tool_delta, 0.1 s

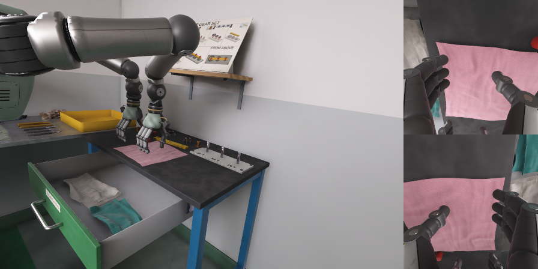R -176 298 847, 0 100 0, -66 -1 -75, 70, tips 0 -45 145, 23 43 147, 0 43 147, -23 44 147. L -305 300 964, -2 100 0, 67 2 74, 71, tips 0 45 145, 23 -44 147, 0 -44 147, -23 -44 147. Base. Camera 1153, 3 25 97, 99 -11 0

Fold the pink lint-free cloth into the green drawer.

R502474510500500500502t500500500i500500500m500500500r500500499 L498526510499500500501t500500500i500499500m500500500r500499500 B500500500
